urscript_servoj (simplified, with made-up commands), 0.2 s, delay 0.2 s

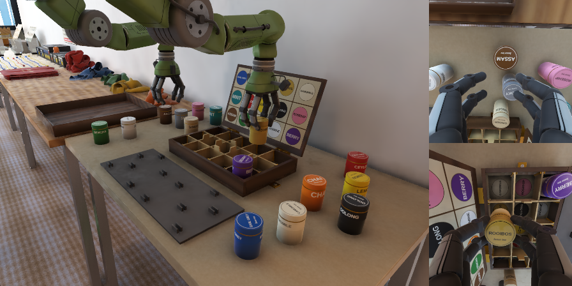R joints -10 30 20 43 143 112 -26, 618 -107 908, 0 0 -100, -100 1 0, 33, tips 19 -24 146, 18 25 146, -18 24 146, -18 -25 146. L joints 15 32 4 58 141 116 -55, 588 334 891, -1 0 -100, 100 -2 -1, 50, tips 18 33 147, 18 -33 147, -18 -33 146, -18 33 147. Torso joints 827. Base. Camera -14 -642 1189, 60 70 -39, 76 -65 1
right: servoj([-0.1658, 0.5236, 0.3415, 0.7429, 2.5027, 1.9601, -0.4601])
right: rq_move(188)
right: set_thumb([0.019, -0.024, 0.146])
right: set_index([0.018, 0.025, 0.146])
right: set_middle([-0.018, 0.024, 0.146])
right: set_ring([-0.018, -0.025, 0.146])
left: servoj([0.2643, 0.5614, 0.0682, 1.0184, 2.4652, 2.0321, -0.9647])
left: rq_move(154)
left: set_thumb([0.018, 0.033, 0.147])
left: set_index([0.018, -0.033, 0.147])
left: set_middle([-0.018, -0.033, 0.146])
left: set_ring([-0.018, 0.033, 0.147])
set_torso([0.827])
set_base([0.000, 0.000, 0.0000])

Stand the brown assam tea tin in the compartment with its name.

right: servoj([-0.1648, 0.5176, 0.3454, 0.7482, 2.5020, 1.9618, -0.4617])
right: rq_move(217)
right: set_thumb([0.019, -0.013, 0.143])
right: set_index([0.018, 0.009, 0.142])
right: set_middle([-0.018, 0.009, 0.142])
right: set_ring([-0.018, -0.010, 0.141])
left: servoj([0.3378, 0.6803, 0.0091, 0.8755, 2.5276, 1.9027, -0.9707])
left: rq_move(153)
left: set_index([0.018, -0.032, 0.147])
left: set_middle([-0.018, -0.032, 0.147])
left: set_ring([-0.018, 0.032, 0.146])
